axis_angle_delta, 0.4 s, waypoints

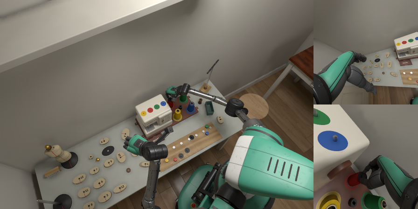R 664 -306 145, 0 5 -100, 100 -3 0, 9, tips 16 29 125, 17 60 126, 7 45 63, -10 42 57, -22 41 52. L 463 206 618, 0 0 -100, -100 0 0, 96, tips 15 12 123, 21 -106 124, 4 -106 125, -13 -107 122, -28 -104 102. Base. Camera 218 357 1507, 32 -36 -88, -79 -61 -4

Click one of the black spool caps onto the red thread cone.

right position: -0.1 0.0 -0.2; rotation: -0.45 0.87 0.21 0.5; gripper: 2.2; thumb: -0.1 -0.7 0.0; index: -0.2 1.2 -0.1; middle: 0.0 0.0 0.9; ring: 0.0 -0.2 0.7; little: 0.1 -0.2 0.7
left position: 0.0 0.0 -0.1; rotation: -0.16 0.94 0.31 0.1
base: 0.0 0.0 0.0
